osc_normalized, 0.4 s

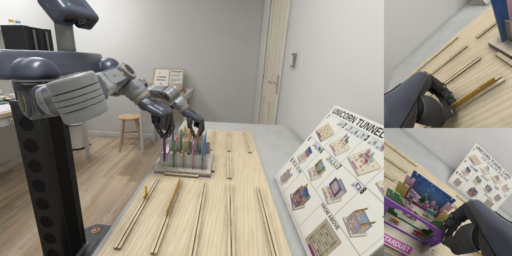R 411 -76 943, 9 1 -100, 100 -3 9, 0, tips 15 40 124, 24 52 125, 6 52 125, -10 42 56, -22 42 51. L 486 249 834, 6 0 -100, -100 1 -6, 0, tips 14 -40 124, 23 -52 125, 7 -52 125, -10 -43 56, -22 -42 51. Base. Camera 605 -808 1197, -13 95 -29, 99 14 1

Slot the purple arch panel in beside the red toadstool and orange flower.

[-0.001, 0.000, -0.042, 0.000, 0.000, 0.000, 1.00, 0.000, 0.000, 0.000, 0.000, 0.000, 0.000, 0.000, 0.000, 0.000, 0.000, 0.000, 0.000, 0.000, 0.000, 0.000, 0.000, 0.000, 0.000, 0.000, 0.000, 0.000, 0.99, 0.000, 0.000, 0.000, 0.000, 0.000, 0.000, 0.000, 0.000, 0.000, 0.000, 0.000, 0.000, 0.000, 0.000, 0.000, 0.000, 0.000, 0.000]
